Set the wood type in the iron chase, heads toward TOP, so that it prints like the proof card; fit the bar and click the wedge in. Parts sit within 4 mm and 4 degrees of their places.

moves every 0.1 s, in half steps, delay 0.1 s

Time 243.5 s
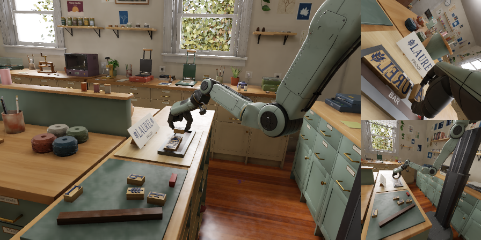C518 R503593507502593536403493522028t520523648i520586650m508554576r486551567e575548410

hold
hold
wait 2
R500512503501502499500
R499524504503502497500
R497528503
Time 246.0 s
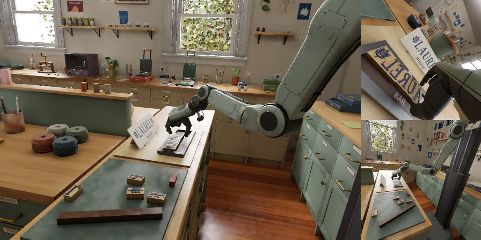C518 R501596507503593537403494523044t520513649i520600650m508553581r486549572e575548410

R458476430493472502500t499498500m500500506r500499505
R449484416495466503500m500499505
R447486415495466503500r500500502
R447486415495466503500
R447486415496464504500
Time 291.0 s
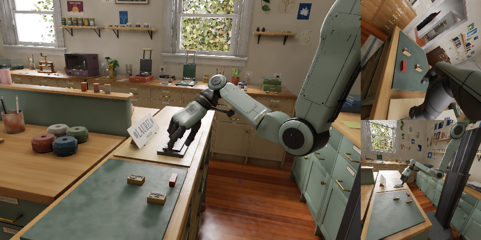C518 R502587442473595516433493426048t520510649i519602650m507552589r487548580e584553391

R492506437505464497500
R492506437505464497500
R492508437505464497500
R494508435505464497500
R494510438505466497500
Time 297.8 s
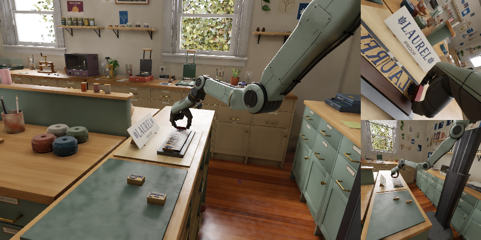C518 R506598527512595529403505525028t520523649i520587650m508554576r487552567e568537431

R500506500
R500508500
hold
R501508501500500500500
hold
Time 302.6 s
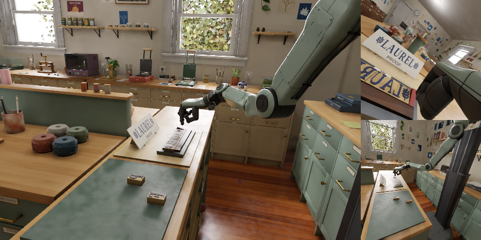C518 R508595528472594518413467537000t528553597i523556648m508552590r487548580e578540429

R503524500
R501530499
R501540499499500499500
R498550496i500501501
R497560495
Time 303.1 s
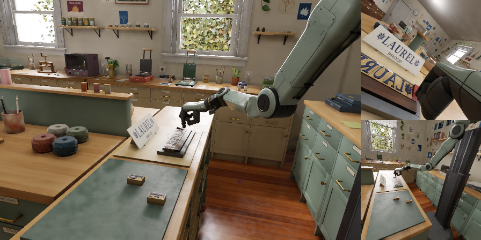C518 R510597528471593521414465538000t527553596i524552647m508552590r487548580e578540430

R495570493i499504502
R497574492i499506502
Ri498508503
R492512512499500499500
Ri499507502
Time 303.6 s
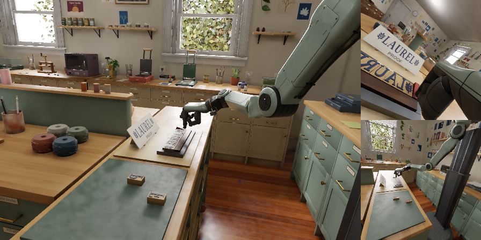C518 R511597528470593521415464538000t527552597i524555648m508552590r487548580e579540430

Ri499508502
Ri498510503
Ri498513504
Ri498509503
R493512505i498510503
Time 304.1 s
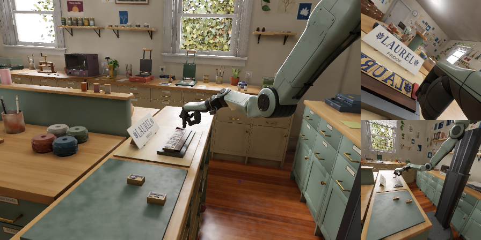C518 R510597529470593520415464538000t527552597i524554648m508552590r487548580e578540430

R496512502i498511503
R499510499i498513504
R497508500i498513504
R497506500i498511503
R497506500
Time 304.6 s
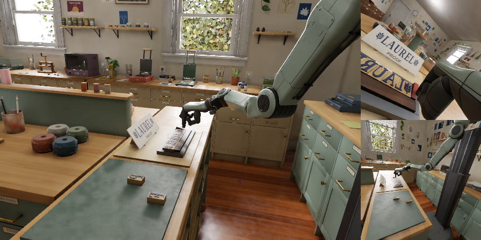C518 R510597529470593520414464538000t527553596i523559649m508552590r487548580e579540429

R499506499
R499504499
R500502500
Ri499506501
Ri499503501
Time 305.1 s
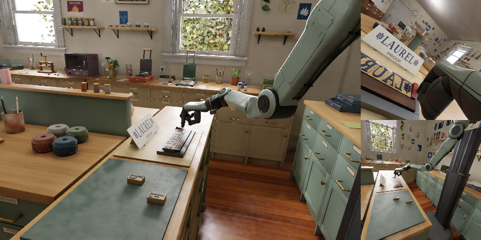C518 R510597529470593520414464538000t527553596i522566651m508552590r487548580e579540429

R499500499i500501500
R497484495499500499500i499500500
R495462493497500497500i500497499
R501432493i501495499
R509412492499498499500i501493498
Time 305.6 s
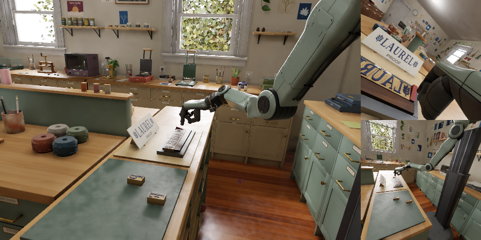C518 R510591528471594519414466538000t527553596i522565651m508552590r487548580e579541427

R514416491i501494498
R512432495i501496499
R507458498500500500500i500498500
R501478499
hold
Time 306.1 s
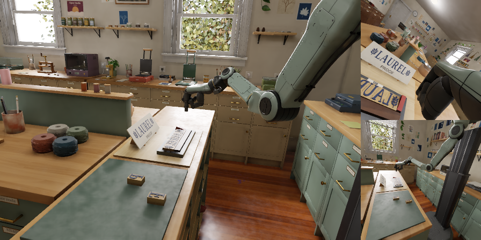C518 R513573526472594519414466538000t527553596i523558649m508552590r487548580e580542427

hold
R500500500
hold
hold
R496522502
R492544503
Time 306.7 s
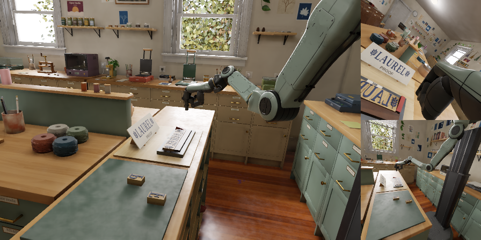C518 R512573527472594519414466538000t527553596i523557649m508552590r487548580e580542427

R488564505500498500500
R486574506
R488574505500498500500
R488566505
R492546503
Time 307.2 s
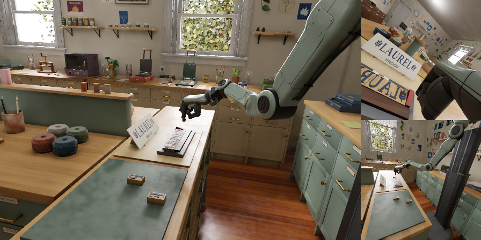C518 R509591528471594518413467536000t527553596i523558649m508552590r487548580e578540429

R497526500501500499500
R497510500
R493506502i500498499
R487504502
R485504502i500499500
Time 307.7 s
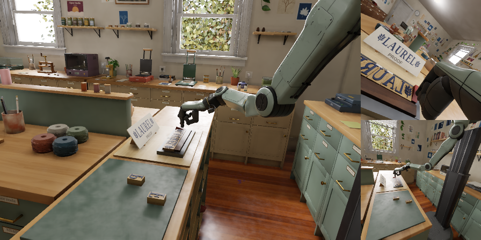C518 R507596529471594519413466536000t527553596i524555648m508552590r487548580e577539431

R485502502
R483500501
R483498501i499506502
R485500502i499506502
R483502504i499506502
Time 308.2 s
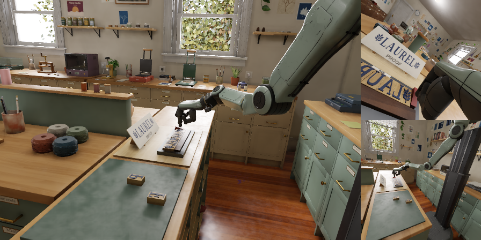C518 R504595529472594519413467536000t527553597i523555648m508552590r487548580e575538432

R483504504
R485504502i499504501
R485504502
hold
hold
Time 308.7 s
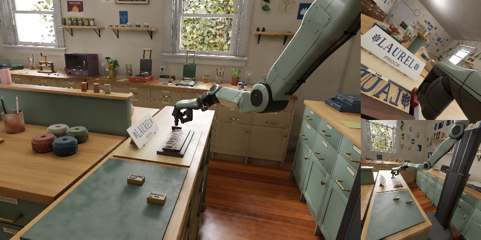C518 R500595530472594519413467536000t527553596i523558649m508552590r487548580e573536434

hold
R499492499500498497500
R499480499501498493500
R494478500501496484500i500501500
R493486499500494476500i500500501
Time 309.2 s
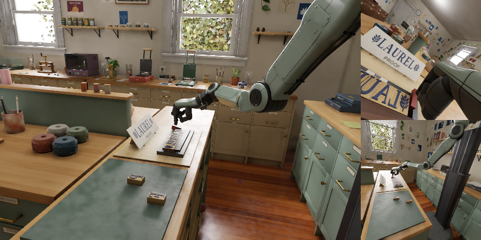C518 R500593530475595519411470535000t527553596i523558649m508552590r487548580e572536434

R493488499501492472500
R493490499501492469500i500499500
R493490499501492469500
R493490499501492472500i500499500
R494492497500494476500
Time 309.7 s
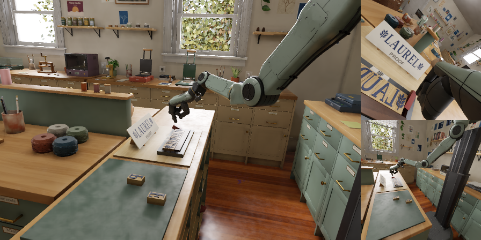C518 R499590530500598519404495528000t527553596i523558649m508552590r487548580e565531438

R496494499499496483500
R497498500500498492500
hold
hold
hold
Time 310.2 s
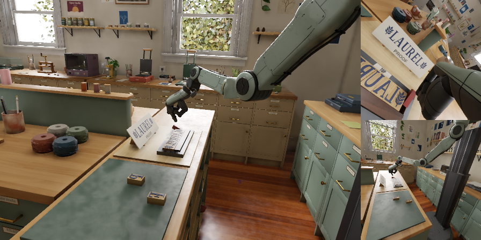C518 R498589530510598519403505525000t527553596i523558649m508552590r487548580e562528440

Rt500500503i500503501
Rt499498519i498520504
Rt496479545i497537505
Rt493446547i497556499
Rt494442528
Rt497458505i500529494
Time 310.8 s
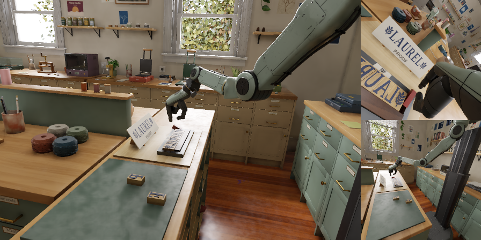C518 R498589530510598519403505525043t522516649i520605653m508552590r487548580e562528440

Rt499482497
hold
Rt500497499
hold
hold
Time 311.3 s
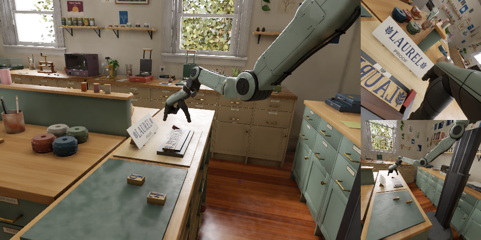C518 R498589530510598519403505525080t520487647i520619650m508552590r487548580e562529440

Rt500509502i500499500
Rt499513502i499495500
Rt499514501i499493499
Rt500511500i500496498
Rt500509500
Rt500504500i500496499
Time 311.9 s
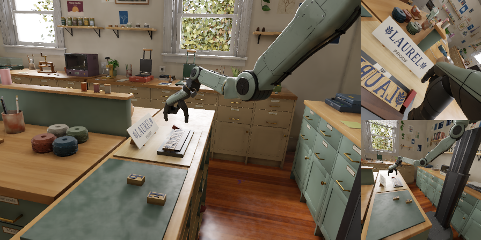C518 R498589530510598519403505525056t519506649i520609650m508552590r487548580e562529440

Rt500503500i500495500
Rt500503499i500494500
Rt500503500i500495500
Rt500499500i500498500
Rt500505500i500494500m500500498r500500499
